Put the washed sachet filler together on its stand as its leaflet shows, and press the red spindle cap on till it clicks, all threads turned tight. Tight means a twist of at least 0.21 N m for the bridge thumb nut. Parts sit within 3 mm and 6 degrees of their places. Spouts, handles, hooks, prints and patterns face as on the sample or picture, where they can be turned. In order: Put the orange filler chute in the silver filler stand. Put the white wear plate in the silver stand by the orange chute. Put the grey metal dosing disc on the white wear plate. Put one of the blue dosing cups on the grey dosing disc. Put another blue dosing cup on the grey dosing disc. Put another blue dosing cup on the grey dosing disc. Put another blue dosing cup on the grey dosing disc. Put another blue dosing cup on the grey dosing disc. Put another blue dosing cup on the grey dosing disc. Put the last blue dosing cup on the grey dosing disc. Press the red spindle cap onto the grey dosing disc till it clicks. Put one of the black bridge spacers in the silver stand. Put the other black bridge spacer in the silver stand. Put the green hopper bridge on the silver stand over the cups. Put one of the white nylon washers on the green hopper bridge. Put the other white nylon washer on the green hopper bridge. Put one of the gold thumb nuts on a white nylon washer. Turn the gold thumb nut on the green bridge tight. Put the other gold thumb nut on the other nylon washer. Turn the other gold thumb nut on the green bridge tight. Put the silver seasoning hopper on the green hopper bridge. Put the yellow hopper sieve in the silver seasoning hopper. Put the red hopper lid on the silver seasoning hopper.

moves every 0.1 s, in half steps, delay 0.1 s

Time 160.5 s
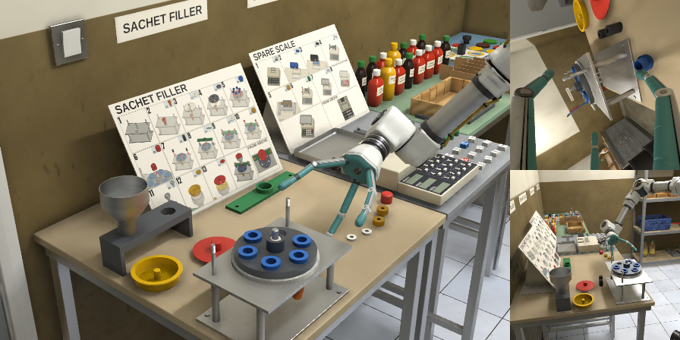C527 R527663526442534426574560470175t500405700i582548699m417548700e635580554

R508502513510488512500t500511500i490494500m510494500
R504504511512486512500t500511500i490494500m510494500
R504506513512484514500t500511500i490494500m510495500
R504508513513484516500t500511500i490494500m510495500
R502510512513482516500t500511500i490494500m510494500
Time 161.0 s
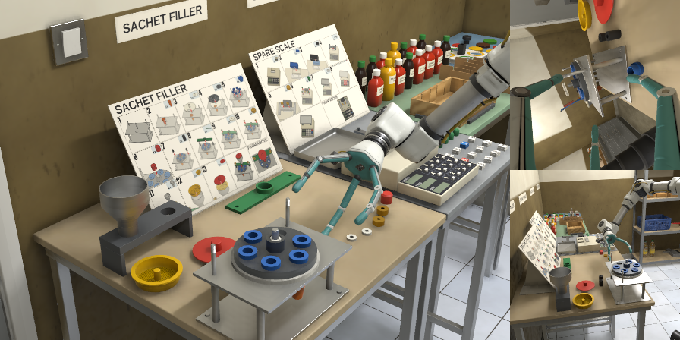C527 R529664531445535424571567480138t500424700i565538700m434538700e633581554

R502512514515480519500t500511500i490494500m509494500
R504516515517478519500t500511500i490494500m510494500
R502518514519478521500t500511500i490494500m510494500
R500520514521478522500t500511500i490494500m510494500
R498520512521476522500t500511500i489494500m510494500
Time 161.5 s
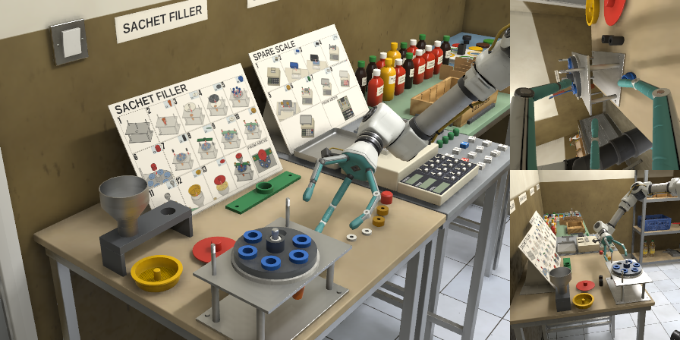C527 R530668534452537420563578498101t500443700i549528700m450529700e627585554

R496522512521476522500t500512500i489494500m510494500
R494522509520476524500t500512500i489494500m510494500
R493524507518476523500t500512500i489494500m511494500
R493524505519476521500t500512500i490495500m511494500
R492524501519478521500t500504499i496498499m504498499
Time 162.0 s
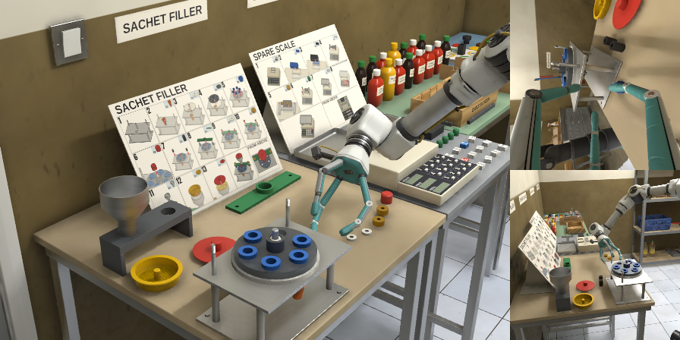C527 R529673537459541418547586520062t500462700i532518700m467519700e619589554

R492522501519480519500t500509498i489494498m511494498
R492520499517480519500t500502500i499499500m502499500
R492518499515482517500t500506499i494496499m507496499
R492518497514484514500t500498501i504502501m497501501
R492516497512486514500
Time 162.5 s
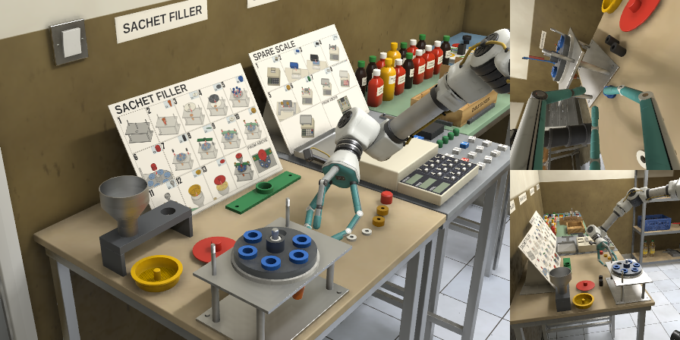C527 R527679538466546418530588537041t500472699i523513699m477514699e613594553

R494514497512486512500
R494512497510488512500m499501500
R496508497507492507500e474510496
hold
R501498496502498502500
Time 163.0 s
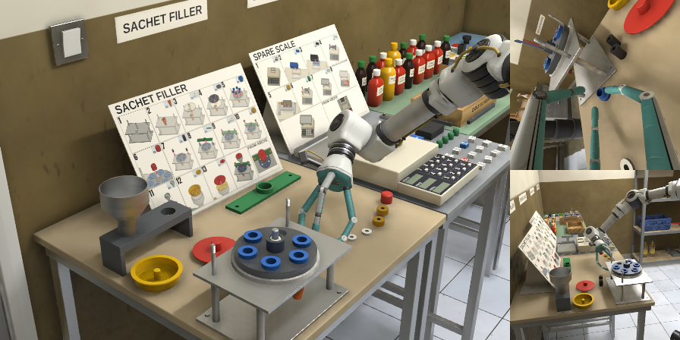C527 R526683538470549419518587546046t500471700i525515699m475515699e609596552

hold
hold
hold
R493508483
R487520469t500503500i498499500m502499500
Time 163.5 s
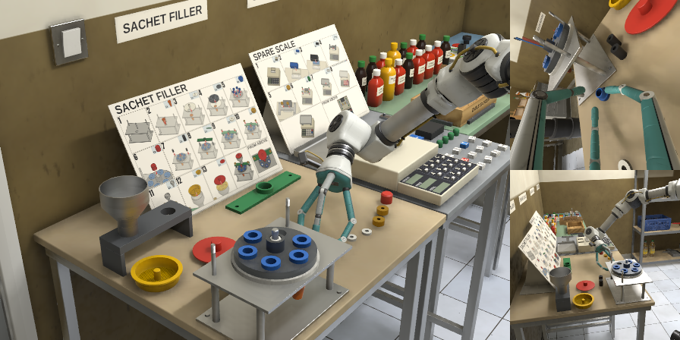C527 R526683538470550419517587547046t500471700i525515699m475515699e608595552

R484526461t500508500i493496500m507496500
R487522467t500502500i498499500m502499500
R494510477t500506498i492496498m508496498
R498502488t500504500i497498500m503498500
Ri497498501m503498501
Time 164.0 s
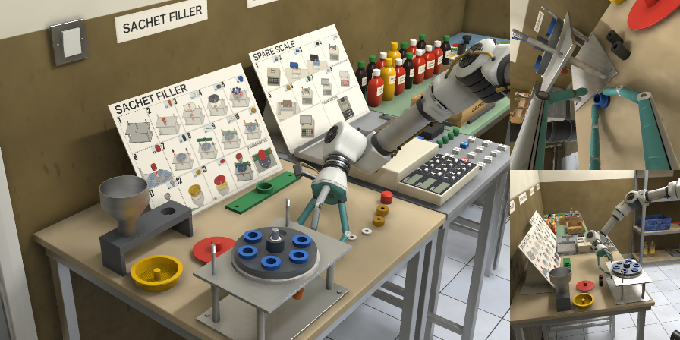C527 R523688532470550419517587547030t500478698i519511698m482511698e607597551

Rt500502501i502501501m498501501
Rt500501499i496498499m504498499
Rt500508497i488494496m512494496
R503492496t500511497i484491495m516491495
R502486498t500508498
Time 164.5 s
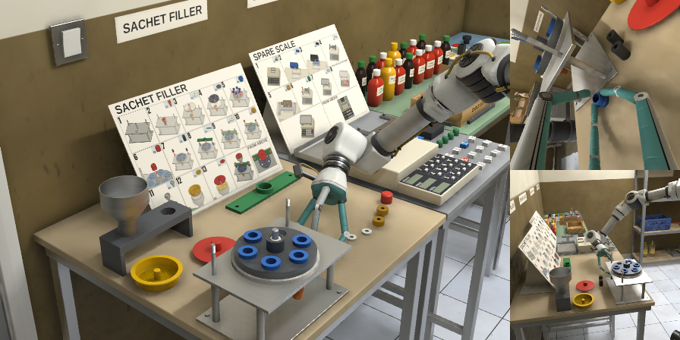C527 R523688532470550419517587547021t500486697i517507699m483507699e607597551

R502478500i487496496
R504472503501502496500t500491503i500505501m500505501
R505472505499510480500i499507501m500507501
R507474507498518461500m501507501
R507478509497528447500i498503501
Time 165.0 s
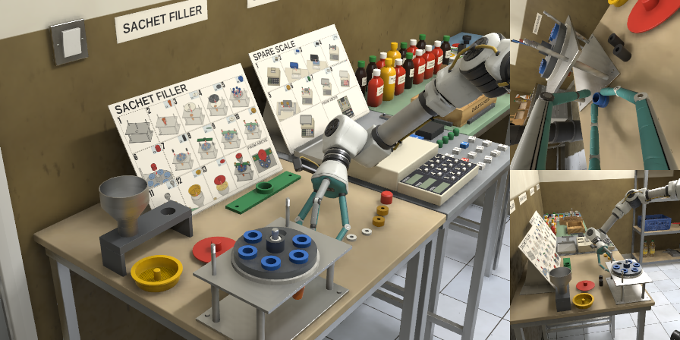C527 R523684533471551419524586546026t500483699i517510700m482510700e608595552

R506480511496532439500i498501500m503501500
R506482513497540433500i497500500
R508482513498544427500i497499499m503499499
R508480513499552421500i496498499m503498499
R510480516502558417500m504498499
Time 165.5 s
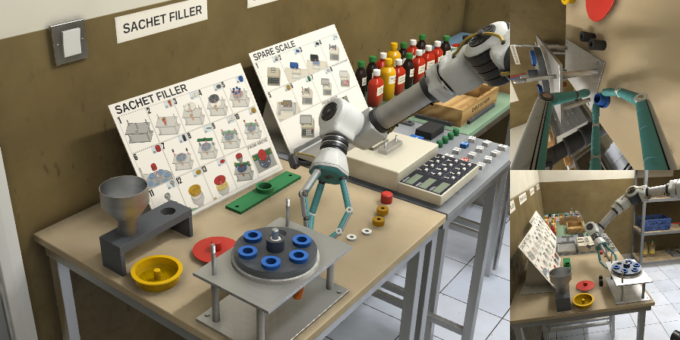C527 R525681537477563426575559528027t500482699i517512700m483512700e611589553

R509482518502568413500i496498498m504498499e497468504
R511486520505574412500i496498498m504498499e493470503
R511492518507582412500i496498498m504497499e495476503
R511496518511586413500i496498499
R511502518512590417500m505498498
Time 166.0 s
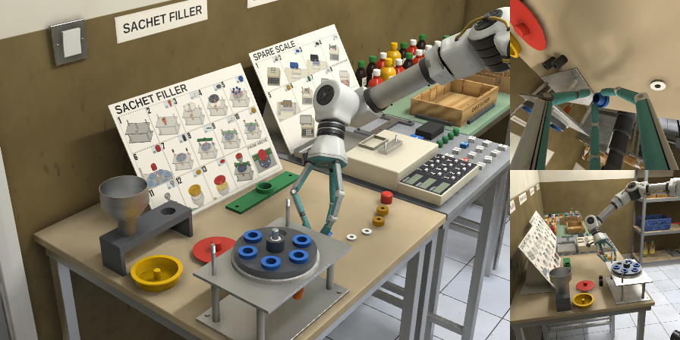C527 R527680542485576437599507485025t500482699i517510699m482509700e611583554

R511504518513592423500
R511510518516592430500i495499499m505499498
R510512516516590438500m505499499
R510516514517586446500i494499499
R508516513514580452500
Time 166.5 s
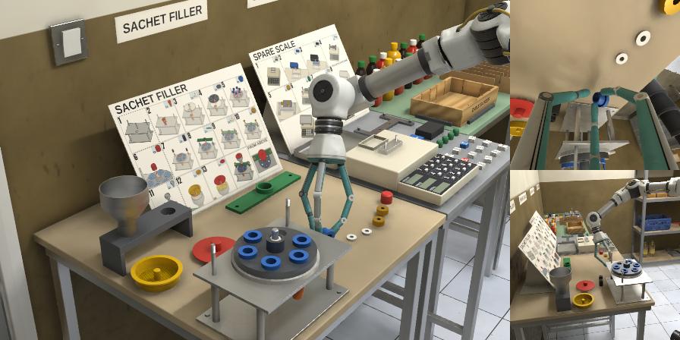C527 R529684548493589455554466423025t500482699i517509700m483509699e612580554

R508516512509574459500i494499499
R508516513504568464500i494499499m506500499
R508516512501562470500
R508516512498554473500i494499499
R505510505499538484500
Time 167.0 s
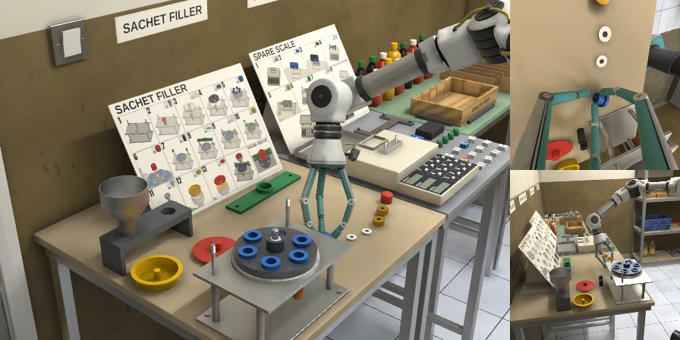C527 R531688551496592461505461408025t500482699i517509700m483509700e610579554

Ri493500498m507499499
hold
hold
hold
Rm508499498
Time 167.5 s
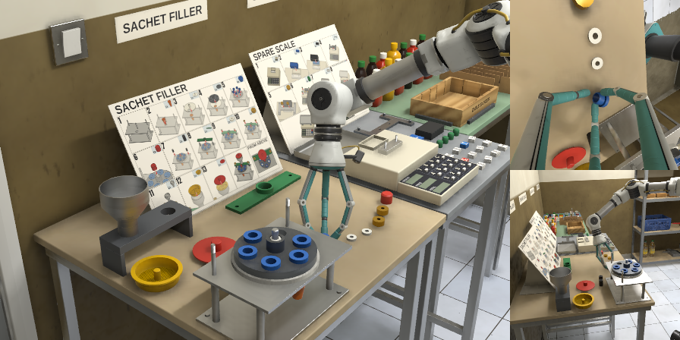C527 R531689552496592461492461408025t500482699i516509700m483509700e610580554

hold
Ri493499498
Rm508498497
hold
R502498498t500494500i497502498m503501497
R502496498t500489500i503506498m496506498
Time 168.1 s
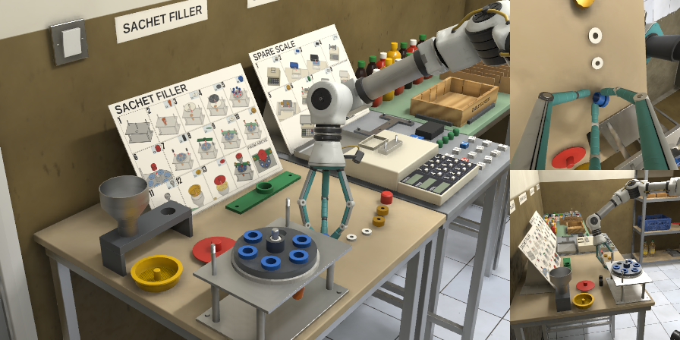C527 R531689552496592461492461408024t500482699i517509700m484509700e610580554

Rt500489500i506507498m494507499
R503492496i507506499m493506500
R503484494506500499500i506502501m494502501
R501472492519498497500i504499501m496500501
R500466490527490498500i502498501m498499501
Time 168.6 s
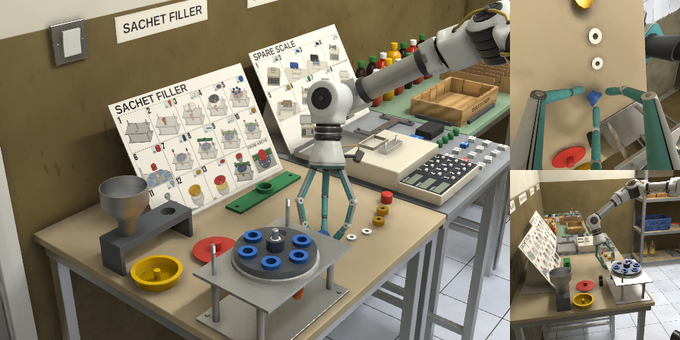C527 R531688552496592462492462408046t500470699i524517698m476517698e610580554

R500470488527478498500i501499501m499499501
R500478488522466500500
R498486488516460499500
R498490488514458500500
R500492486512456502500
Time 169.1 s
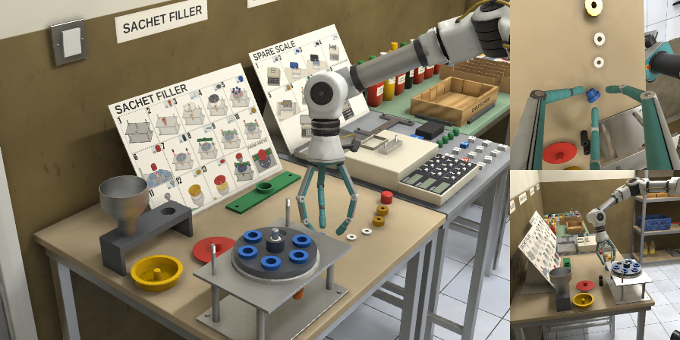C527 R531684551501597478507478403048t500470699i527516700m474515700e611576554

R500492486512456502500
R500492488512456504500
R498492488512456504500
R500492488510456504500
R502492486509456506500
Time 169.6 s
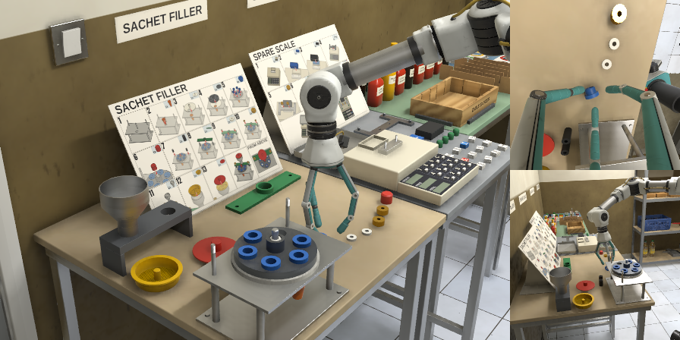C527 R531683550505599487538486409048t500470699i527516700m474515700e609575554

R502494486509456506500
R502494486509456506500
R502492488509456508500
R502492488509456508500
R502492488507456509500
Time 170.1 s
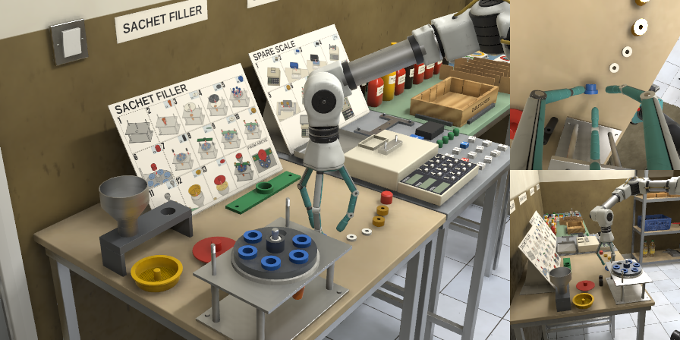C527 R531682548504600496569495428048t500470699i527516700m474515700e611575554

R502494490507464507500
R501496494503478505500
R501496494
hold
hold
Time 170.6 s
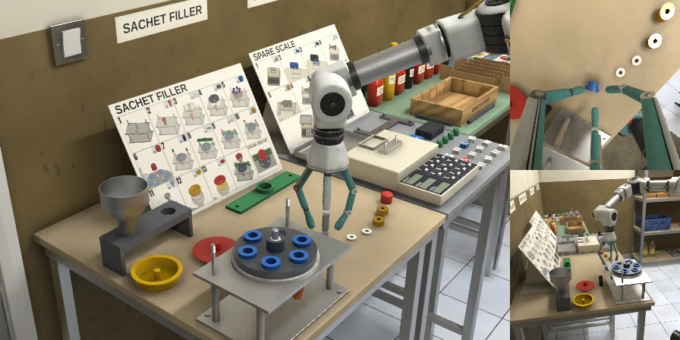C527 R531682547500600500582500442048t500470699i527516700m474515700e613575555

hold
R500500500500512500500
R498504502500526500500
R494508501500536500500
R494510501500540500500
R494516501500532500500
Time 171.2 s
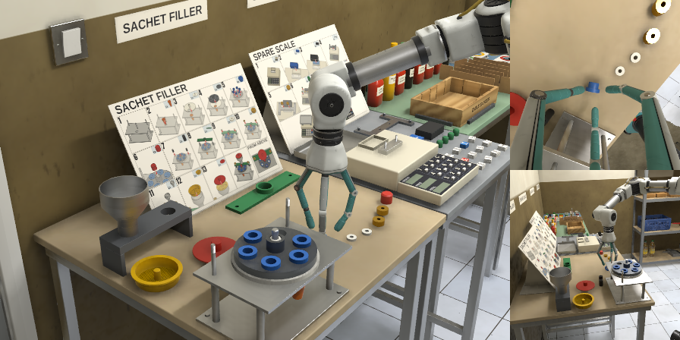C527 R530682547500600500575500433048t500470699i527516700m474515700e612575554

R498524500500524500500t500502500i498498500m503498500
R498532500t500508500i493496500m507496500
R500534498502506500500t500511500i490494500m510494500
R503524496t500501499i497498499m503498499
R503510496t500506499i492495498m509495498
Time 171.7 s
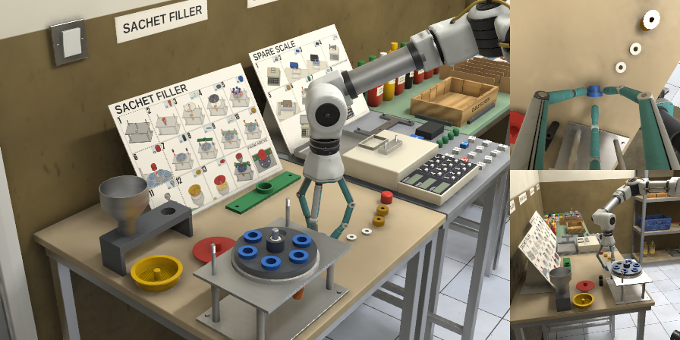C527 R529688548500600500563500422033t500477699i520512700m480511700e609577554

Rt500504500i497498500m502499500
Rt500503500i496498499m504498499
Rt500505498i492494497m506496498
R500496498498500500500t500507498i489493496m509495497
R502486498496502501500t500509498i490492497m508495498
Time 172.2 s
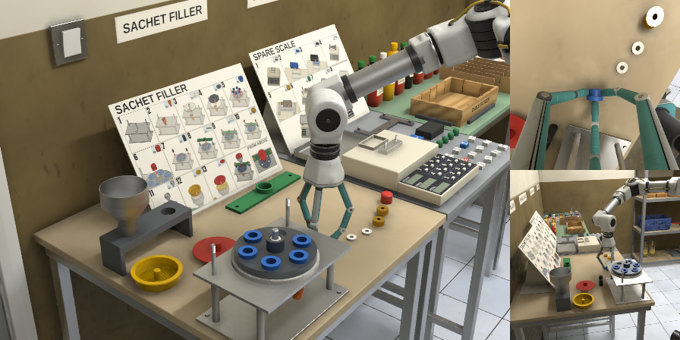C527 R529690548500600500563500422022t500480699i515510698m488507698e608577554

R502476500491502503500t500509498i492491497
R502476502481504505500t500509498i494489497m503499499
R501482504468504507500i494488497m501500500
R501490506460506510500
R501494508457506513500t500507498i495489497m498501500
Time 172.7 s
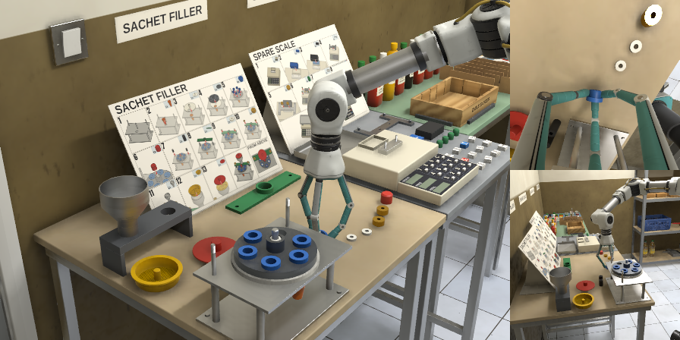C527 R529687547498600490561494421014t500481699i513511698m496503695e611577554

R501496508457504515500t500505499i496490498m497501501
R501496508457502517500i497491498m496502501
R501498508457500517500i496490498m498501501e498516498
R503500507457500517500i496491498e486520498
R501502506458498519500i495491497
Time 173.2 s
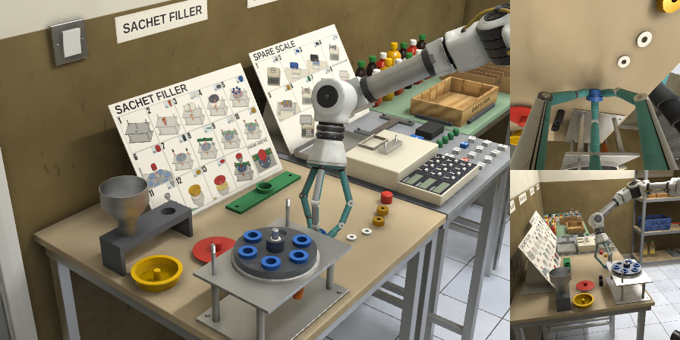C527 R528686548488591460561474425018t500481699i515510699m493504696e615581555

R501504506458498519500
R499506504460496522500
R499508504462494522500
R500512502464494522500t500507498i494491497m501500500
R502516502468494521500i493491497m501499500
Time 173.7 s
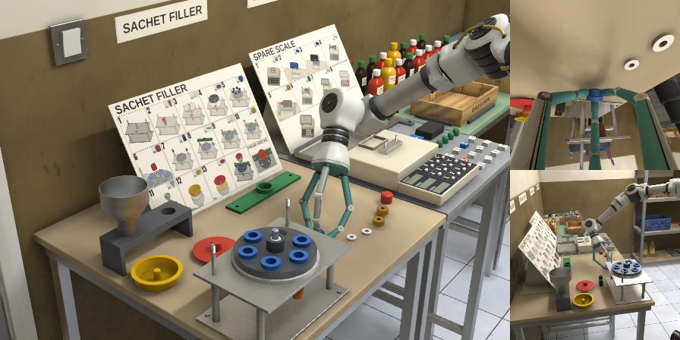C527 R528686548479572434567462436018t500481699i516509699m492504697e609587553

R502516498477496514500
R503514496t500505499i495493498
Rt500502500i498498500m500501500
R503500496500500502500t500499500i501500500m499501500
Rt500499500i501500500m498501500
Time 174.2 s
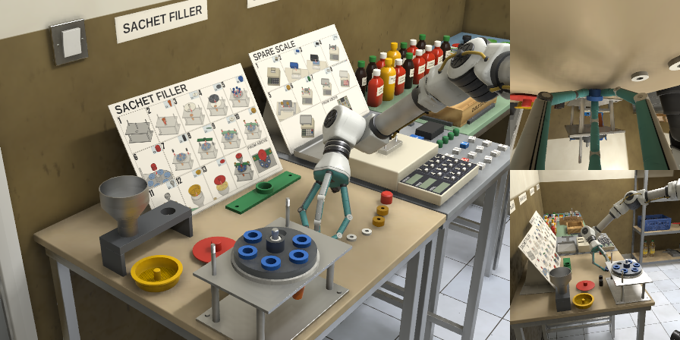C527 R527689548475559423573459445018t500480699i516510699m493504697e602597551

R503496496t500498499i502500499m497501500
Rt500498500i502501500m497502500
Rt500494500i505503500m493504501
Rt500491500i508505500m486508502
Rt500494500m486508502
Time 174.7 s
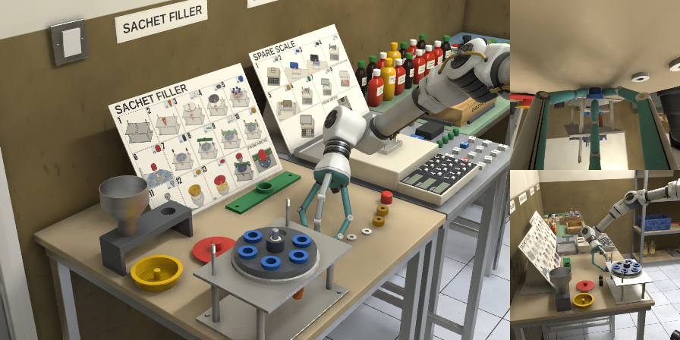C527 R527689548474559423573460445027t500476699i519512699m489507697e602597551

Ri504502500
Rt500498501m496503501
R503496496m498501501
R503494496
hold
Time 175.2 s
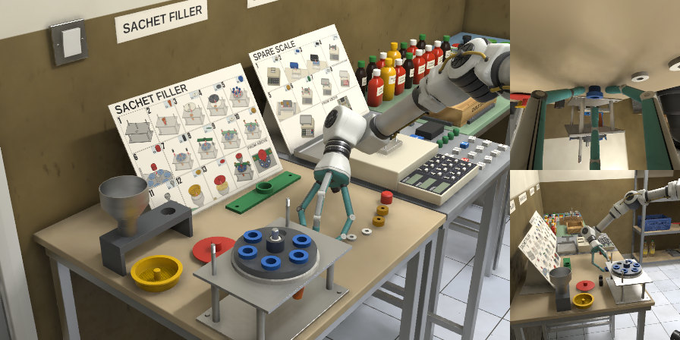C527 R527689548474559423573460445047t500471700i526515699m474515700e603597551

R503492496t500498500
R504482503502498498500
R505472509505498497500
R505462509513496492500t500501500
R504460503522494488500
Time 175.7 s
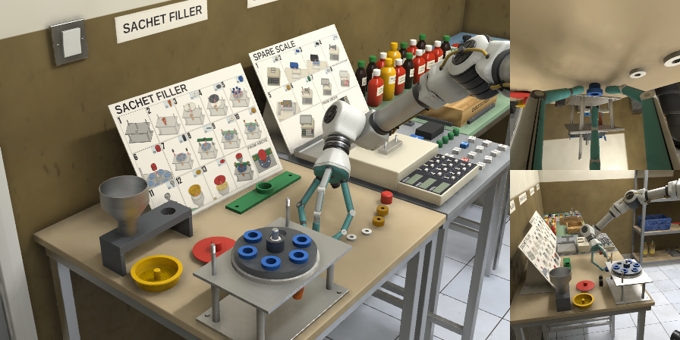C527 R527686549475560424573460444048t500468700i526515699m474515700e603595551

R502462498529492485500
R501470494533490483500
R497476491535490486500
R496482489536488488500
R498486489538488488500
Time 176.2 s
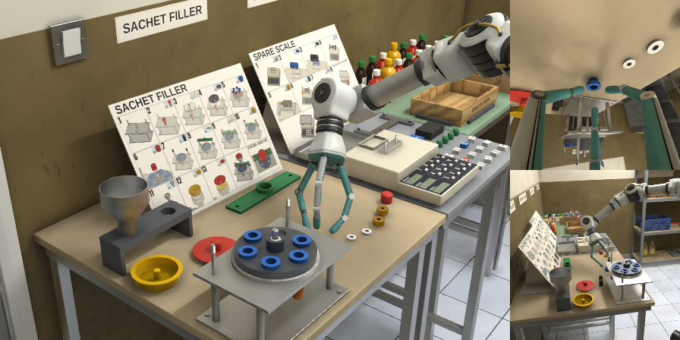C527 R528682550487577438572464441048t500469700i526515699m474515700e607586553

R498490488538486490500e498468502
R498492488540484492500
R498494486539484494500
R498494486541482495500
R499496484541482497500t500501500
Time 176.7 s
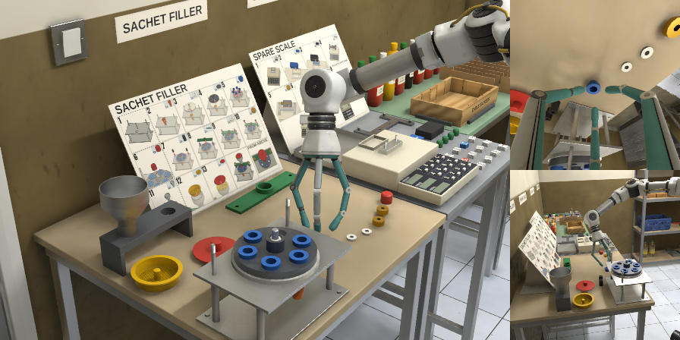C527 R528682549497592462577477440048t500469700i526515699m474515700e609579554

R499498484541480499500
R500502486540480501500
R502504486540478503500
R502506488540478505500
R500502490528484503500
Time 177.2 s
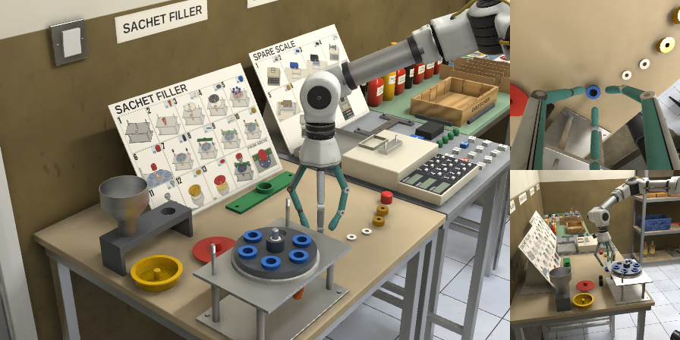C527 R528683549501600491585494448047t500470700i526515699m474515700e609575554

hold
hold
hold
hold
R501508496
R497518491t500503500i498499500m503498500
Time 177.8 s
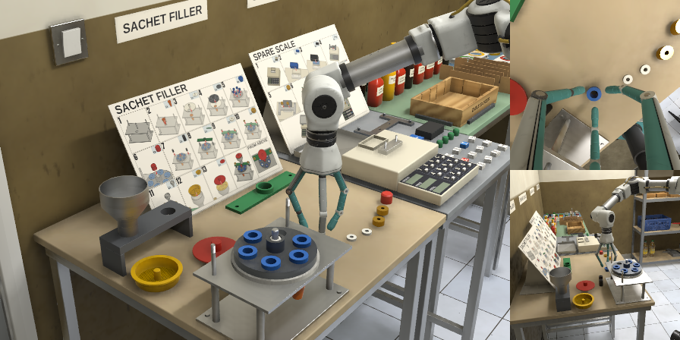C527 R528683549501600500588500452047t500470700i526515699m474515700e608574554

R497526491t500505500i496497500m505497500
R499526494t500505500
R501518496t500505500i496498500m505497500
R503508496t500505500i496498500m505497500
Rt500505500i496498500m505497500
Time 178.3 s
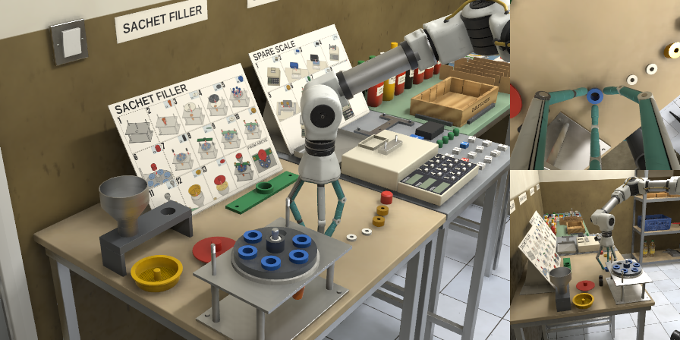C527 R527688548501600500588499452035t500477700i522513699m479512700e606575554

Rt500505500i496498500m505497500
Rt500503499i497498499m505498498
Rt500509497i489493497m512493496
Rt500514494i482489493m518489492
Rt500515495i480489493m519488493
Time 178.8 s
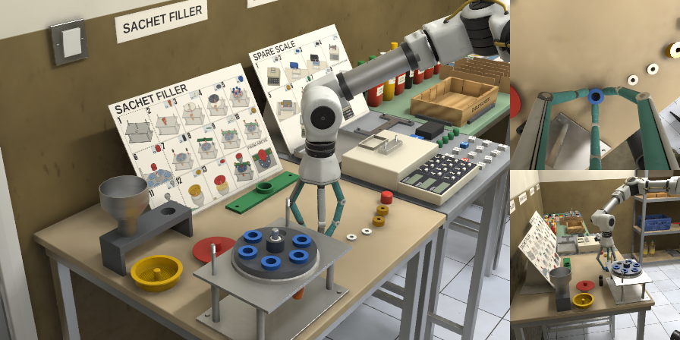C527 R527689548501600500588499452028t500481699i520511699m483510700e606575554

R502484498m518489493
R502462498t500513496i480488492
R501432496
R499404494m518490493
R495386483500496500500
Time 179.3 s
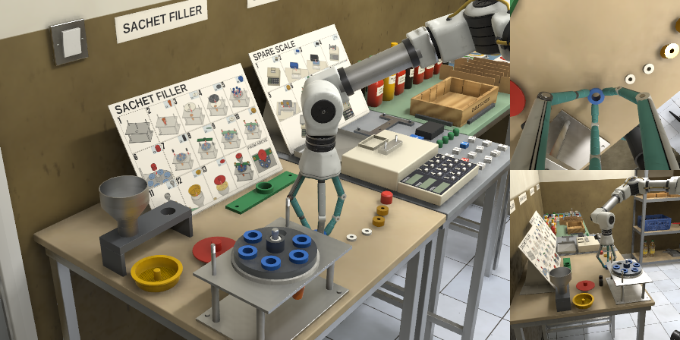C527 R527684548500600500588500452026t500482698i519511699m484509699e608575554

R485380467500492500500
R475384453500488500500i481489493
R469388444500484500500
R464390437500482500500
R463394431500482498500
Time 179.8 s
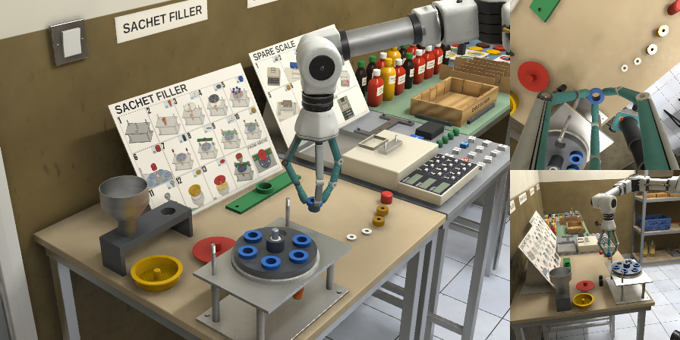C527 R523661542500600500590500457026t500482698i519511699m484509699e610571554

R460408424500480498500
R455430416500478498500
R450460409500476500500e434474483
R447492404500476500500i480488492m519491493e423476477
R448518408500476500500
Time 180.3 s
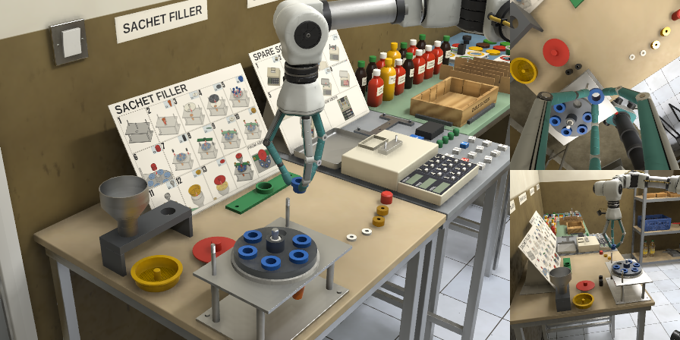C527 R514643526500600500596500472026t500482698i519511699m484509699e598564552

R458538424500480500500
R472550447500486502500
R487558469
R496550487
R501530494
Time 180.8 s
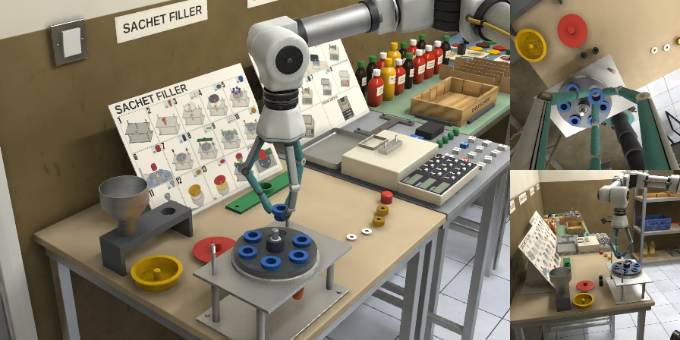C527 R505651512500600500599500484026t500482698i519511699m484510699e585564547

hold
hold
hold
hold
hold
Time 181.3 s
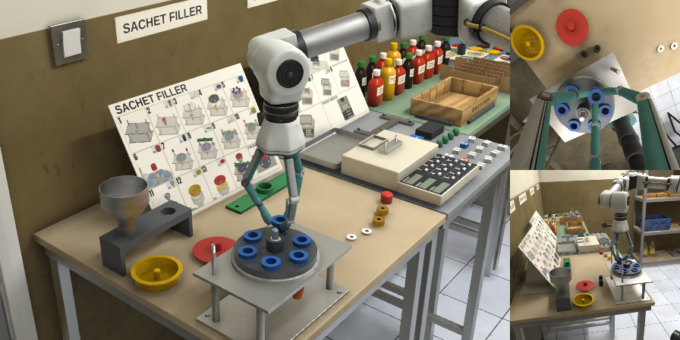C527 R505655511500600500599500485026t500482698i519511699m484510699e584565547

Rt500512497i480489492
hold
hold
R498500498501500496500
R497506495503500494500
R497512495503500492500
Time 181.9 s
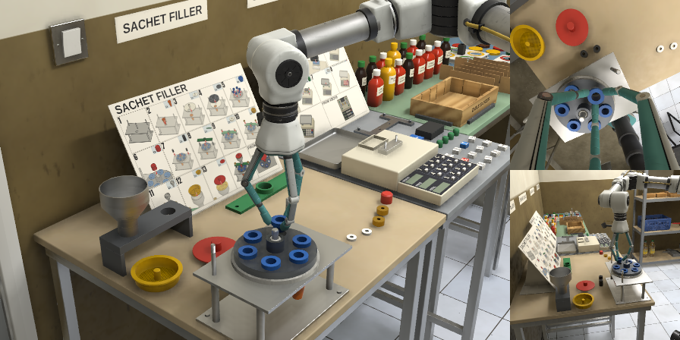C527 R505655511501600500599499485026t500482699i519511699m484510699e584565547

R499516496
R500516498
R503516496
hold
hold
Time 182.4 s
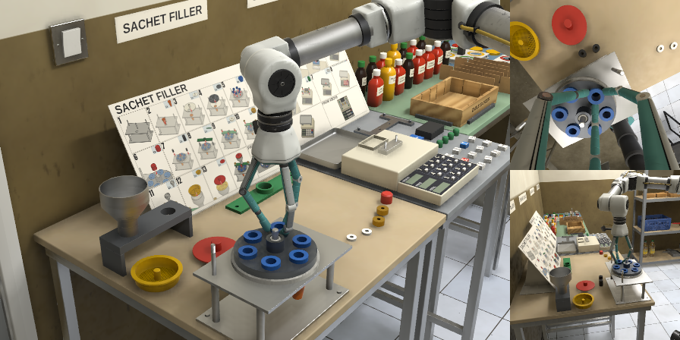C527 R505659511503600502599497484026t500482699i519511699m484510699e581566546

hold
R502498498
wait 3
Rt501509497i484492494m514494495
Rt500503499i495497498m505498498
Rt500499500i501500500m499500500
Rt500499500i501500500m499500500
Rt500498500i501501500m499501500
R501496496t500498500i501501500m498501500
